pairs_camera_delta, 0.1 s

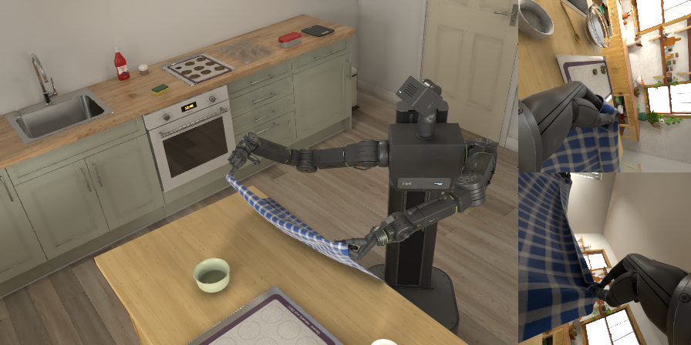R -108 4 1922, -58 76 -30, 27 -16 -95, 0, tips 14 33 103, 14 46 104, 5 38 53, -8 36 47, -18 35 43. L 247 222 1546, -98 -18 8, 20 -92 33, 0, tips 12 -35 105, 15 -43 106, 5 -38 53, -9 -36 47, -18 -35 43. Camera 2217, -10 -82 -56

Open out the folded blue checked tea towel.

R: position x=-10 y=-13 z=-16 rotation rx=-2.2 ry=+0.2 rz=+0.1 thumb thumb_x=+0 thumb_y=+8 thumb_z=-3 index index_x=+1 index_y=-8 index_z=-3 middle middle_x=+0 middle_y=+0 middle_z=+0 ring ring_x=+0 ring_y=+0 ring_z=+0 little little_x=+0 little_y=+0 little_z=+0 | L: position x=-3 y=-27 z=-18 rotation rx=-0.1 ry=-0.8 rz=+0.4 grip=+1 thumb thumb_x=+3 thumb_y=-19 thumb_z=-8 index index_x=+2 index_y=+17 index_z=-8 middle middle_x=+0 middle_y=+0 middle_z=+0 ring ring_x=+0 ring_y=+0 ring_z=+0 little little_x=+0 little_y=+0 little_z=+0
